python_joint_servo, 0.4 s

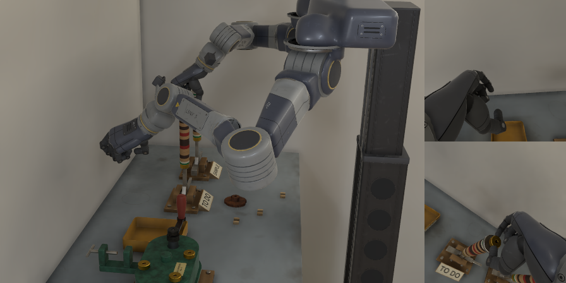R joints 44 83 -85 125 50 -90 78, 425 -120 295, 0 0 -100, 100 0 0, 11, tips 17 29 106, 18 64 108, 6 45 63, -10 43 56, -22 42 51. L joints 62 68 -92 111 42 -56 82, 523 153 253, 14 -48 -86, -96 -28 0, 24, tips 16 -19 106, 17 -74 108, 7 -43 74, -10 -40 66, -21 -39 59. Torso joints 659. Base. Camera 130 1460 782, 13 -93 -34, -99 -14 1
right.servo_j([0.772, 1.449, -1.492, 2.184, 0.878, -1.576, 1.357])
right.gripper.move(0.011)
right.move_thumb(0.017, 0.029, 0.106)
right.move_index(0.018, 0.064, 0.108)
right.move_middle(0.006, 0.045, 0.063)
right.move_ring(-0.010, 0.043, 0.056)
right.move_little(-0.022, 0.042, 0.051)
left.servo_j([1.087, 1.192, -1.611, 1.932, 0.741, -0.980, 1.426])
left.gripper.move(0.024)
left.move_thumb(0.016, -0.019, 0.106)
left.move_index(0.017, -0.074, 0.108)
left.move_middle(0.007, -0.043, 0.074)
left.move_ring(-0.010, -0.040, 0.066)
left.move_little(-0.021, -0.039, 0.059)
torso.move(0.659)
base.move(0.000, 0.000, 0.000)

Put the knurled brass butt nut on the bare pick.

right.servo_j([0.773, 1.447, -1.496, 2.184, 0.876, -1.574, 1.357])
right.gripper.move(0.018)
right.move_thumb(0.017, 0.025, 0.107)
right.move_index(0.018, 0.068, 0.109)
right.move_middle(0.007, 0.046, 0.063)
right.move_ring(-0.010, 0.043, 0.057)
right.move_little(-0.022, 0.042, 0.052)
left.servo_j([1.088, 1.192, -1.611, 1.933, 0.741, -0.981, 1.426])
left.move_thumb(0.017, -0.020, 0.106)
left.move_index(0.017, -0.075, 0.108)
left.move_ring(-0.010, -0.041, 0.065)
left.move_little(-0.021, -0.039, 0.060)
